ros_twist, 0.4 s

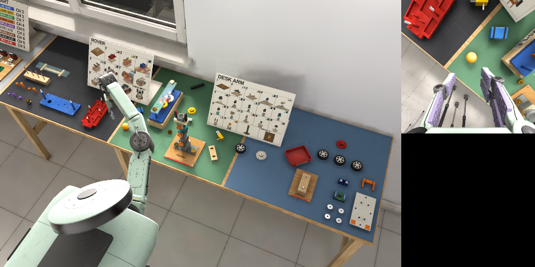R 766 395 165, -2 0 -100, 68 -73 -1, 54. Base. Camera -127 -519 1669, 51 26 -82, 41 -91 -3

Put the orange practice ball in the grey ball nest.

twist: {linear: {x: 0.044, y: 0.015, z: -0.171}, angular: {x: -0.01, y: 0.00, z: 0.05}}
gripper: {position: 0.054}
cmd_vel: {linear: {x: 0.000, y: 0.000}, angular: {z: 0.000}}
